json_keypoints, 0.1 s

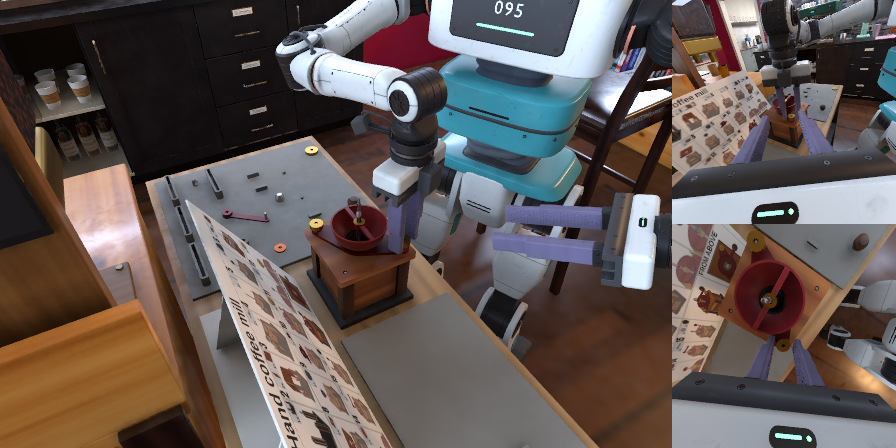R 439 5 930, 0 0 -100, -100 3 0, 34. L 436 163 1037, 13 -95 -29, -99 -13 -1, 54. Base. Camera 933 272 1455, -57 -48 -66, -62 78 -3
{"right": {"points": [439.4, 4.6, 1050.5, 466.4, 3.8, 930.5, 412.5, 5.5, 930.5]}, "left": {"points": [420.1, 276.9, 1072.6, 398.9, 158.3, 1037.1, 472.3, 168.2, 1037.5]}, "base": [0.0, 0.0, 0.000]}

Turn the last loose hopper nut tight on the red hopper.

{"right": {"points": [439.5, 4.9, 1050.7, 469.0, 4.1, 930.7, 410.2, 5.8, 930.7]}, "left": {"points": [420.3, 276.6, 1072.7, 399.1, 158.0, 1037.2, 472.5, 167.9, 1037.6]}}
